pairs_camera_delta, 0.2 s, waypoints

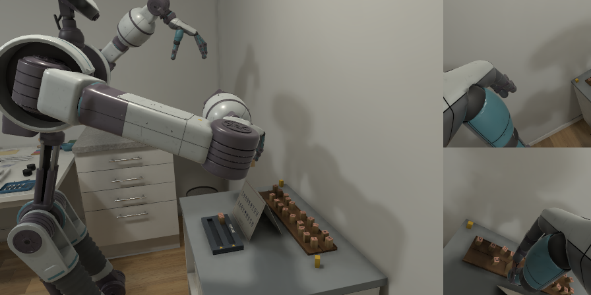R 117 37 1257, 7 95 31, 99 -10 8, 2, tips 21 42 153, 24 74 155, 9 54 80. L -151 -424 1501, 4 96 29, -97 10 -20, 119, tips 21 14 152, 30 -130 154, 6 -130 154. Base. Camera 619, -3 -95 -30

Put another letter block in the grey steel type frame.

R: position x=-46 y=+33 z=-58 rotation rx=-0.9 ry=-1.3 rz=+0.8 grip=-2 thumb thumb_x=+1 thumb_y=+12 thumb_z=-3 index index_x=+2 index_y=-11 index_z=-4 middle middle_x=+0 middle_y=+0 middle_z=+0 | L: position x=+0 y=-1 z=-1 rotation rx=+0.2 ry=+0.0 rz=+0.0 | base forward=+0 left=+0 turn_left=+0.0
